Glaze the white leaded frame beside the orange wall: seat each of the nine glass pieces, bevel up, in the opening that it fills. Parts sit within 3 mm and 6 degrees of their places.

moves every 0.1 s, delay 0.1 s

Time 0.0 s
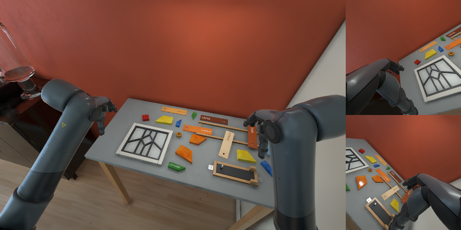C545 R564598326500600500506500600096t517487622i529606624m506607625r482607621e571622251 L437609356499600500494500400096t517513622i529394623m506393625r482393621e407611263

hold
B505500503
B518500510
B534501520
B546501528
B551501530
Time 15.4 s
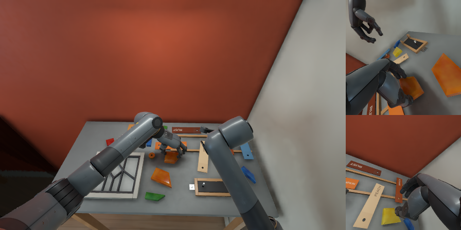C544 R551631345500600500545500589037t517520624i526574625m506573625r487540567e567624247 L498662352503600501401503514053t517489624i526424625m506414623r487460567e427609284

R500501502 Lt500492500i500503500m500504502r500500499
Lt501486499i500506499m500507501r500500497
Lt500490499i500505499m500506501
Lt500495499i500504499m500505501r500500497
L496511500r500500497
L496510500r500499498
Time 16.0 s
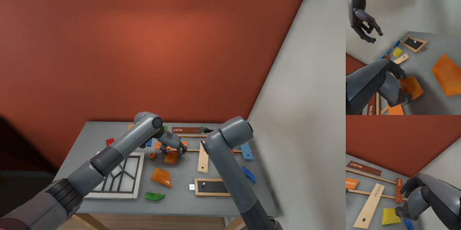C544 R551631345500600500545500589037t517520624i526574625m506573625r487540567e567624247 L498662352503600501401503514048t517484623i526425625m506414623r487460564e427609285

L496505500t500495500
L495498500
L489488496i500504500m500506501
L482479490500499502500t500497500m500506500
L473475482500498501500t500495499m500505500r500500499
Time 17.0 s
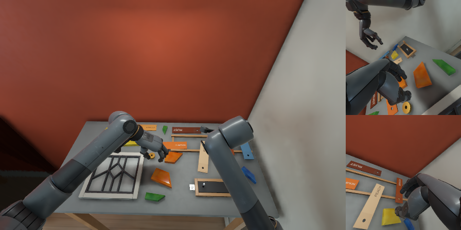C545 R551632345500600500545500589037t517520624i526574625m506573625r487540567e567624247 L476649338500600500400500510037t517479623i526427625m506424625r487460565e407609268

L455506469499497500500t500501500m500502500
L458512472500498500500
R500500500 L468514478500498500500
L478513485
L489508492e499500489
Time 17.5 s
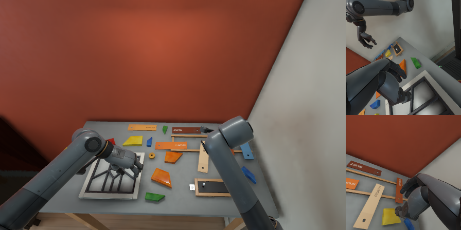C544 R551632345500600500545500589037t517520624i526574625m506573625r487540567e567624247 L454652322501600501400501505037t517480624i526426625m506426625r487460567e393605246

L497503498499500501500
hold
hold
R492504501500499500500t500498500i500502500m500502500e506499502 L492494502500498500500
R482508502500497500500t500492500i501508500m500508500e510497505 L482487504500495500500
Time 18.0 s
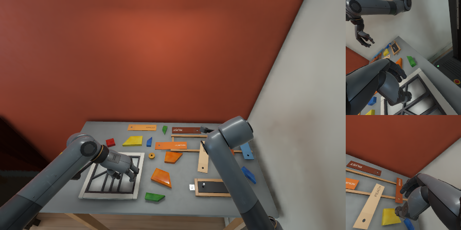C545 R551632345500600500545500589037t517520624i526574625m506573625r487540567e567624247 L451654320500600500400500505037t517480624i526426625m506426625r487460567e393605244

R470514503500494500500t500487500i501513500m500513500e503498505 L470486507500491500500
R459519504500492500500i501511500m500511500e493500505 L460487510500488500500
R450522505500491500500t500493500e494499511 L452484512500486500500
R446524505500490500500e497497516 L448481512500485500500
R447525505500490500500m500501500e497495518 L448479513500485500500
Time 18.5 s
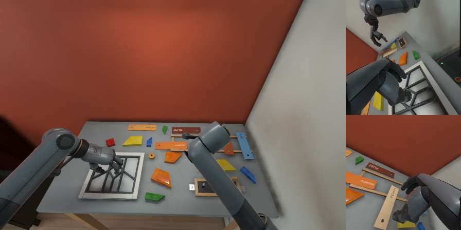C544 R536639346500600500537500593062t517508624i527586625m506586625r487540567e567623251 L436647324500600500401500490037t517480624i526426625m506426625r487460567e388601239

R448525505500490501500e495494521 L449478513499485500500
R449523505500490501500e495492525 L450478512499485500500
R452521505500491501500e494491526 L454481511500486500500
R462516504500493501500e495491522 L464485509500490501500
R475512502500495501500e498492517 L475490506500493501500
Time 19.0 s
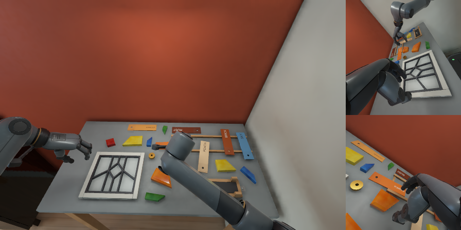C545 R505653350501600500518500598065t517506624i527587625m506587625r487540567e564619263 L407634332501600500408501460037t517480624i526426625m506426625r487460567e384596237

R488507501e500495509 L488494503
hold
hold
hold
R503508500t500502500i500497500m500497500
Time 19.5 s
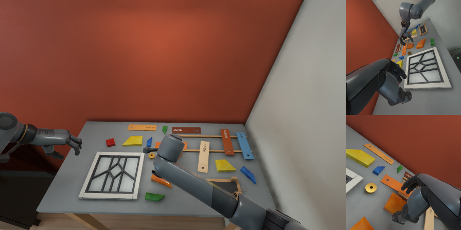C545 R498656350500600500513500599065t517506624i527587625m506587625r487540567e564617267 L400632333500600500411500454037t517480624i526426625m506426625r487460567e383594237

R505516500500501500500t500504500i500495500m500495500
R504518499m500495500
R502515499t500504500i500495500m500495500
R500510499t500504500i500495500m500495500
R500506499i500495500m500495500
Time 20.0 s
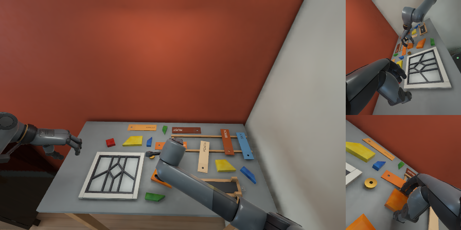C545 R500663350500600500514500599057t517509624i527583625m506583625r487540567e564618266 L400632333500600500411500454037t517480624i526426625m506426625r487460567e383594237

Rt500504500i500495500m500495500
Rt500499500m500495500
Rm500499500
R499505499
Ri500495500
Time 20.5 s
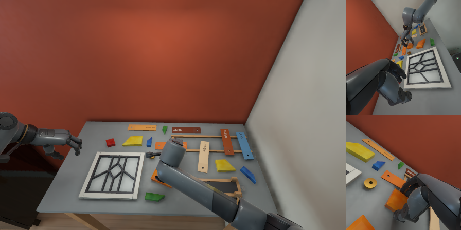C544 R499663351500600501514499599052t517510624i527580625m506577625r487540567e564618266 L400632333500600500411500454037t517480624i526426625m506426625r487460567e383594238

Ri500499500
Rt500506500i500497500m500497499r500500499
Rt500507500m500496499r500500497
Ri500496500m500496499
Rt500506499i500495500m500496499r500500497
R500504498m500495499
R500499498r500501498
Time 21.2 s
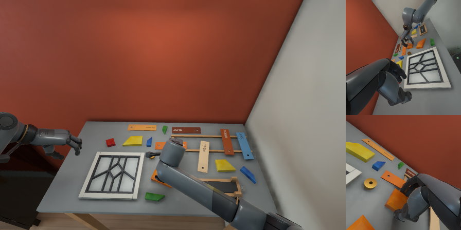C544 R499663351500600501514499599049t517512624i527580625m506577625r487540564e564618266 L400632333500600500411500454037t517480624i526426625m506426625r487460567e383594238

R500492498499499500500t500506500i500495500m500494499
R496482497499495500500
R491476494500491500500t500506500i500497500
R483475490500484500500t500506499i500496499m500498500r500500499e508495507
R477479486500477500500t500501500i500499500m500503501r500499505
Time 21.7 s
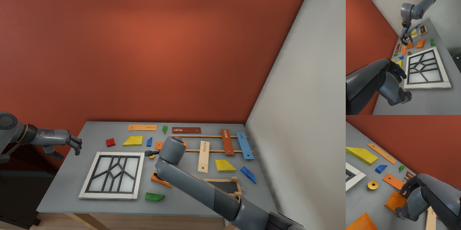C545 R497657349500600500507500600037t517519623i526575625m506571624r487541562e565617266 L400632333500600500411500454037t517480624i526426625m506426625r487460567e383594237

R479486487500479500500r500499505
R489494493500489500500
hold
hold
R505499501500503500500
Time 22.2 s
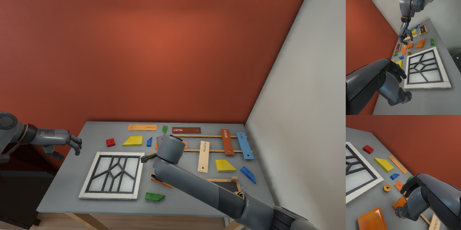C544 R490650344500600501481499598037t517520623i526574625m506574625r487540566e568616269 L400632333500600500411500454037t517480624i526426625m506426625r487460567e383594238

R511497503500507500500
R518496505500512500500
R523495507500516500500
R521495506499514500500
R515496504500510500500
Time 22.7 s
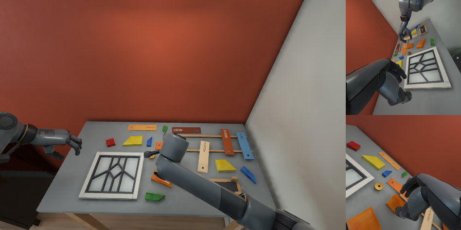C545 R495649346500600501494499600037t517520623i526574625m506574625r487540566e568617267 L400632333500600500411500454037t517480624i526426625m506426625r487460567e384594238

R508498502500505500500
R503500500500502500500
R500500500
hold
R500500500
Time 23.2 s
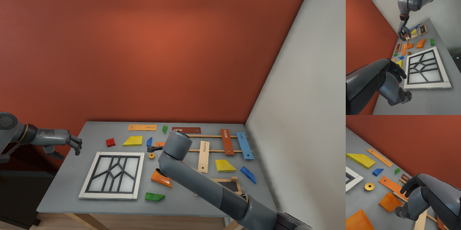C545 R501648347499600500507500600037t517520623i526574625m506574625r487540566e568617266 L400632333500600500411500454037t517480624i526426625m506426625r487460567e383594238

hold
B500500502
B500500507
B500500514
B500500522
R499500500 L499500499 B500500529
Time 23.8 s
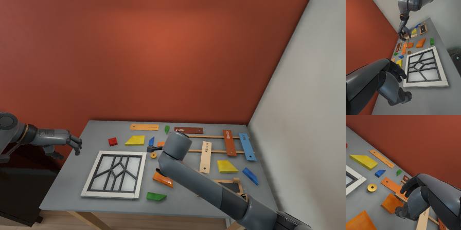C545 R501648347499600500507500600037t517520623i526574625m506574625r487540566e568617265 L400632333500600500411500454037t517480624i526426625m506426625r487460567e383594238

B500500536
B500500543
B500500548
R499499499 L499500499 B500500554
B500500559
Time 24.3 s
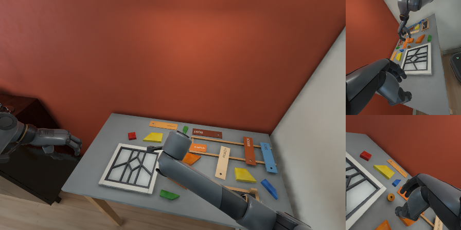C545 R501648347500600500507500600037t517520623i526574625m506574625r487540566e568617266 L400632333500600500411500454037t517480624i526426625m506426625r487460567e383594237

R499500500 B500500564
B500500568
B500500573
B500500577
B500500580
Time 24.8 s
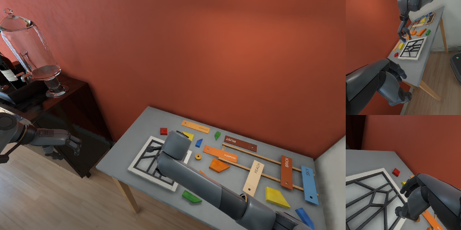C545 R500648347500600500507500600037t517520623i526574625m506574625r487540566e568617266 L400632333500600500411500454037t517480624i526426625m506426625r487460567e383594237

B500500582
B499500583
L500499499 B499500584
L500499499 B500500585
B500500585
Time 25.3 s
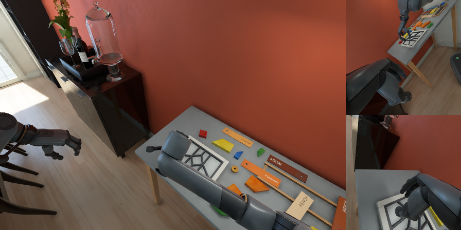C545 R500648347500600500507500600037t517520623i526574625m506574625r487540566e568617266 L400632333500600500411500454037t517480624i526426625m506426625r487460567e384594237

R500500500 B500500584
L500500500 B500500582
B500500580
B500500577
B500500574
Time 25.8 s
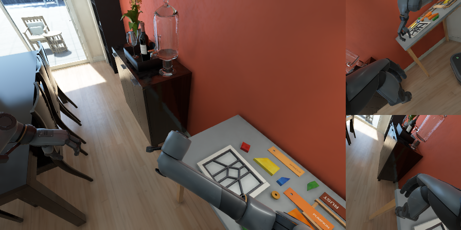C545 R500648347500600500507500600037t517520623i526574625m506574625r487540566e569617264 L399632333500600500411500454037t517480624i526426625m506426625r487460567e384594240

B500500570
B500500565
B500500560
L501500500 B500500554
B500500549
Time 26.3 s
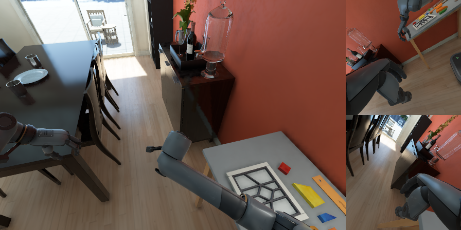C545 R500648347500600500507500600037t517520623i526574625m506574625r487540566e569617265 L400632333500600500411500454037t517480624i526426625m506426625r487460567e384594240

R501500500 B500500542
L501499501 B500500536
B500500529
R501500500 B500500522
L501500500 B500500515
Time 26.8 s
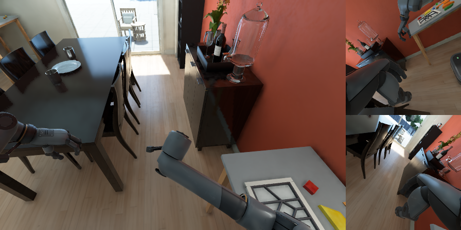C544 R501648347500600500507500600037t517520623i526574625m506574625r487540566e568617266 L400631333500600500411500454037t517480624i526426625m506426625r487460567e384594238

R502500500 B500500508
B503500502
B513500499
B527500499
L501502504 B541500499
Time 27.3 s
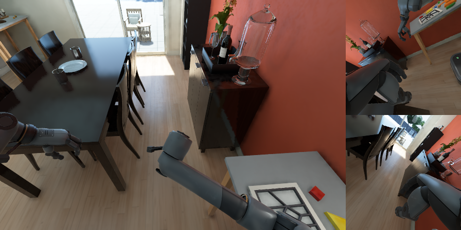C544 R501647348500600501507499600037t517520623i526574625m506574625r487540566e568617267 L400631334500600501411500454037t517480624i526426625m506426625r487460567e384594239

B551500499
B558500499
B560500499
R500499499 B559500499
B553500500
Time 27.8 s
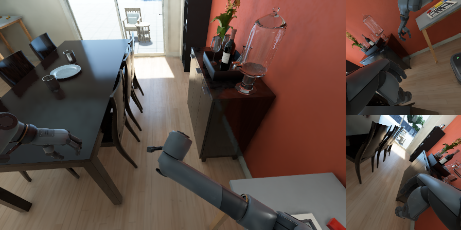C545 R501648347500600500507500600037t517520623i526574625m506574625r487540566e568617262 L400632333500600500411500454037t517480624i526426625m506426625r487460567e383594234

B544500500
B532500500
B518500500
B506500499
B500500495
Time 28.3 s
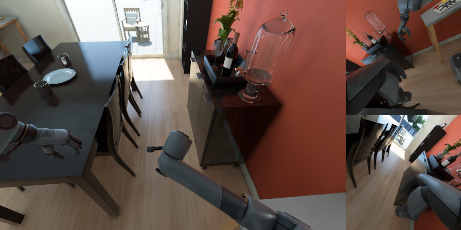C545 R501648347500600500507500600037t517520623i526574625m506574625r487540567e568617264 L400632333500600500411500454037t517480624i526426625m506426625r487460567e383594236

B499500488
B499500480
L501501503 B500500472
R502501501 B500500465
B500500459
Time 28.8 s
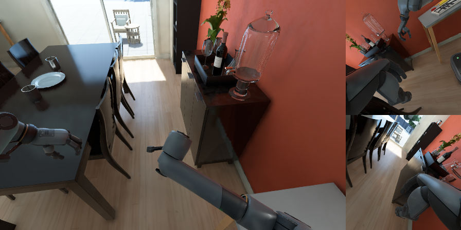C545 R501648347500600500507500600037t517520623i526574625m506574625r487540567e568617266 L400632333500600500411500454037t517480624i526426625m506426625r487460567e384594237

L501499499 B500500454
B500500448
L501500501 B500500442
B500500437
R501500500 B500500433
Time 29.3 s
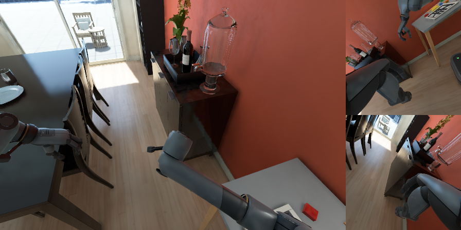C545 R501648347500600500507500600037t517520623i526574625m506574625r487540567e567617267 L400632334500600500411500454037t517480624i526426625m506426625r487460567e383594235

B500500429
B500500425
R501500500 B500500421
B500500419
L501500500 B500500417
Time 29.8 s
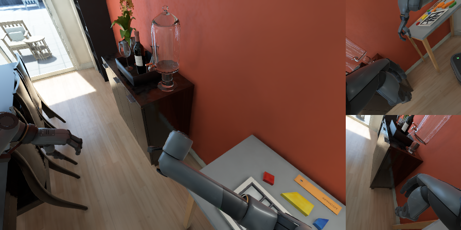C544 R501648347500600500507500600037t517520623i526574625m506574625r487540567e569617266 L400632334500600500411500454037t517480624i526426625m506426625r487460567e384594238

B500500416
B500500415
B500500415
B500500415
B500500417
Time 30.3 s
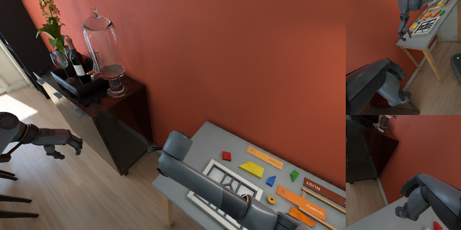C545 R501648347500600500507500600037t517520623i526574625m506574625r487540567e567617268 L400632334500600500411500454037t517480624i526426625m506426625r487460567e383594234

B500500419
L500499500 B500500421
B500500424
B500500427
B500500432
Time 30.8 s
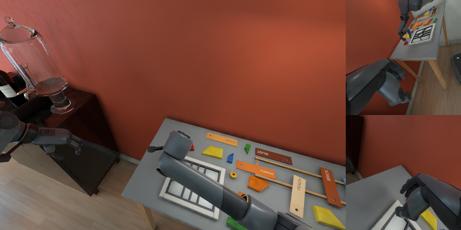C545 R501648347500600500507500600037t517520623i526574625m506574625r487540567e567617267 L400631334500600500411500454037t517480624i526426625m506426625r487460567e383594235

B500500436
L500500499 B500500442
B500500447
R499499500 B500500453
L499500499 B500500459
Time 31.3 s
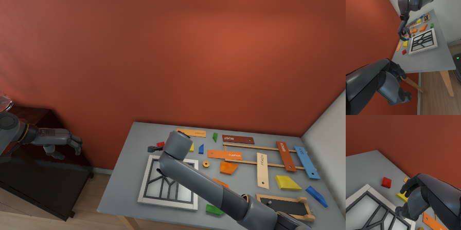C545 R501648347500600500507500600037t517520623i526574625m506574625r487540567e569617266 L400632334500600500411500454037t517480624i526426625m506426625r487460567e383594238

R499500500 B500500466
B500500472
B500500479
B500500486
R499500499 L499500499 B500500493
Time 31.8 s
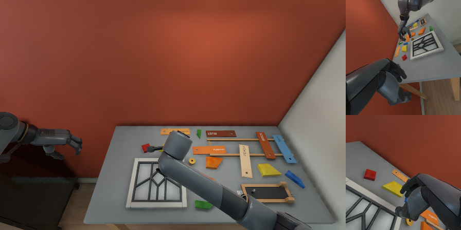C545 R501648347500600500507500600037t517520623i526574625m506574625r487540567e568617266 L400632333500600500411500454037t517480624i526426625m506426625r487460567e383594237

hold
hold
hold
hold
R509502499t500496500i500503500m500503500
